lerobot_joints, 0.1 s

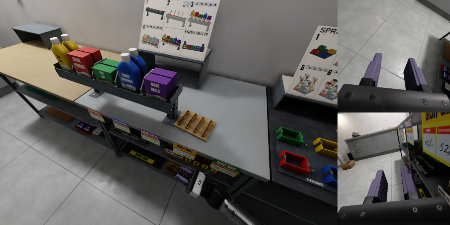R joints 23 31 -57 94 -12 24 50, 478 -20 714, 39 91 15, 92 -39 -4, 28. L joints 52 118 -105 118 8 -68 -34, 130 758 802, 6 88 -46, 99 1 13, 44. Torso joints 198. Base. Head 6 46. Camera 240 8 1349, 69 7 -72, 10 -100 0
{"right_j1.pos": 23.2, "right_j2.pos": 31.3, "right_j3.pos": -56.8, "right_j4.pos": 93.9, "right_j5.pos": -11.5, "right_j6.pos": 23.9, "right_j7.pos": 50.4, "right_grip.pos": 30, "left_j1.pos": 52.2, "left_j2.pos": 117.6, "left_j3.pos": -105.2, "left_j4.pos": 117.9, "left_j5.pos": 8.4, "left_j6.pos": -67.8, "left_j7.pos": -34.2, "left_grip.pos": 47, "t1.pos": 197.7, "forward.pos": 0.0, "left.pos": 0.0, "turn_left.pos": 0.0, "pan.pos": 5.7, "tilt.pos": 45.8}

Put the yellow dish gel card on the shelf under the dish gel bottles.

{"right_j1.pos": 23.4, "right_j2.pos": 25.2, "right_j3.pos": -52.9, "right_j4.pos": 81.5, "right_j5.pos": -10.2, "right_j6.pos": 40.0, "right_j7.pos": 46.6, "right_grip.pos": 30, "left_j1.pos": 52.2, "left_j2.pos": 117.5, "left_j3.pos": -105.2, "left_j4.pos": 117.9, "left_j5.pos": 8.5, "left_j6.pos": -67.9, "left_j7.pos": -34.2, "left_grip.pos": 47, "t1.pos": 197.8, "forward.pos": 0.0, "left.pos": 0.0, "turn_left.pos": 0.0, "pan.pos": 5.7, "tilt.pos": 45.8}
